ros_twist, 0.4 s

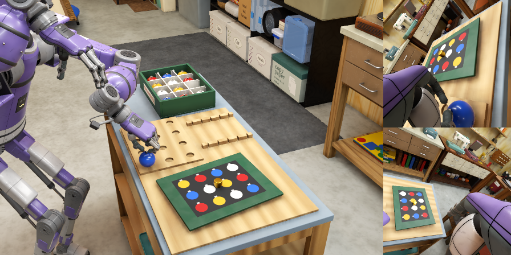R 489 -271 408, 0 0 -100, 100 0 0, 96, tips 15 -12 123, 21 106 124, 4 106 125, -13 107 122. L 558 -86 71, 7 24 -97, -99 12 -4, 6, tips 18 -32 106, 18 -62 108, 7 -44 74, -10 -40 66. Base. Camera 1016 -1058 825, -26 81 -53, 96 29 -2

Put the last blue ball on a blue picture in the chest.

right_twist: {linear: {x: 0.000, y: 0.000, z: 0.000}, angular: {x: 0.00, y: 0.00, z: 0.00}}
right_gripper: {position: 0.096}
right_thumb: {thumb_x: 0.000, thumb_y: 0.000, thumb_z: 0.000}
right_index: {index_x: 0.000, index_y: 0.000, index_z: 0.000}
right_middle: {middle_x: 0.000, middle_y: 0.000, middle_z: 0.000}
right_ring: {ring_x: 0.000, ring_y: 0.000, ring_z: 0.000}
left_twist: {linear: {x: 0.000, y: 0.004, z: -0.020}, angular: {x: 0.01, y: -0.01, z: 0.00}}
left_gripper: {position: 0.005}
left_thumb: {thumb_x: 0.000, thumb_y: 0.000, thumb_z: 0.000}
left_index: {index_x: 0.000, index_y: 0.000, index_z: 0.000}
left_middle: {middle_x: 0.000, middle_y: 0.000, middle_z: 0.000}
left_ring: {ring_x: 0.000, ring_y: 0.000, ring_z: 0.000}
cmd_vel: {linear: {x: 0.000, y: 0.000}, angular: {z: 0.000}}
